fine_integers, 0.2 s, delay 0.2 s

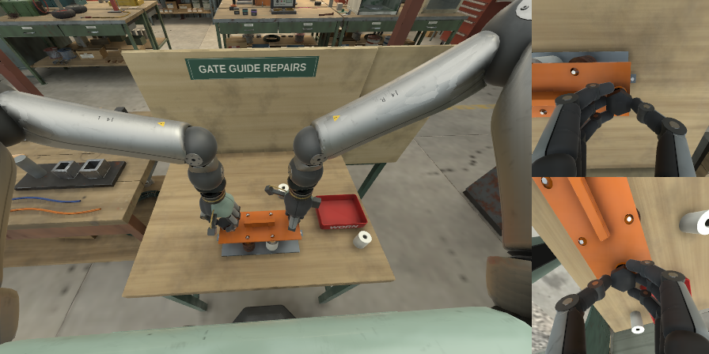R 414 -110 969, 0 0 -100, 94 -33 0, 32, tips 0 -21 144, 23 17 145, 0 28 147, -23 17 145. L 417 114 967, 0 1 -100, 9 100 1, 31, tips 0 23 144, 23 -18 145, 0 -26 147, -23 -16 145. Base. Camera 132 -3 1523, 64 -4 -77, -6 -100 0
41352,-10957,96899,25583,18172,-15,3174,0,-2121,14413,2303,1692,14477,0,2823,14728,-2303,1706,14534,41741,11384,96723,-1449,-31336,-174,3149,0,2335,14443,2303,-1769,14498,0,-2584,14691,-2303,-1606,14514,0,0,0

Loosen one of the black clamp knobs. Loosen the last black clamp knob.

41219,-10898,96844,23891,20460,-27,1701,0,-1432,14155,2303,1722,14485,0,1442,14424,-2303,1710,14526,41791,11237,96657,12415,-28931,-120,1696,0,1502,14196,2303,-1794,14506,0,-1521,14488,-2303,-1557,14499,0,9,4
